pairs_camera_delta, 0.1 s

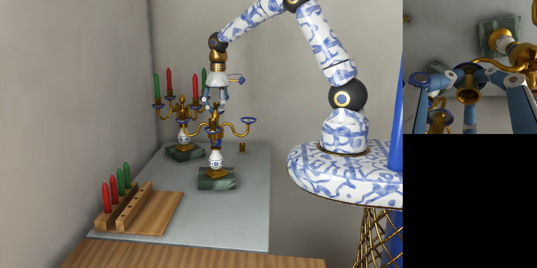R 61 -92 1417, 0 96 28, -65 21 -73, 18, tips 0 -17 142, 13 8 142, -16 9 143. Base. Camera 1395, -3 -95 -30

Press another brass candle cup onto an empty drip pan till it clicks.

position x=-2 y=+7 z=+0 rotation rx=-0.4 ry=+0.1 rz=-0.3 grip=+9 thumb thumb_x=+0 thumb_y=+30 thumb_z=-20 index index_x=-35 index_y=-21 index_z=-33 middle middle_x=+38 middle_y=-22 middle_z=-34 | base forward=+0 left=+0 turn_left=+0.0
